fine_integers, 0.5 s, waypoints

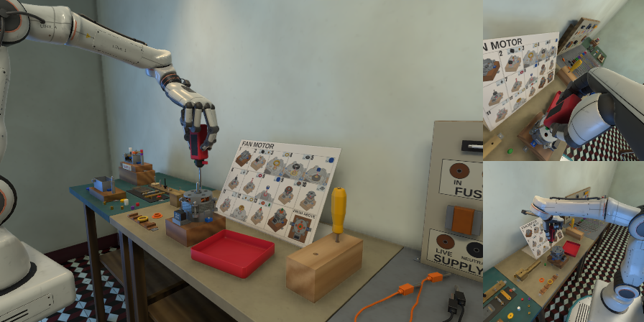R 570 -132 269, -3 -4 -100, 5 -100 4, 35, tips 24 37 177, 33 94 178, 9 94 178, -15 61 79, -32 60 72. Base. Camera -80 -742 366, 81 56 -17, 57 -82 -1
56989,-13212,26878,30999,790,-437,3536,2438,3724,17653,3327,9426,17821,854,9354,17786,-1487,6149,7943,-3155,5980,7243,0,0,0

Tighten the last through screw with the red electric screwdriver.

56983,-13253,27215,30931,1814,-372,2009,2624,7720,16252,3121,7461,17211,779,7471,17006,-1507,6166,7914,-3075,5970,7255,-2,-20,1
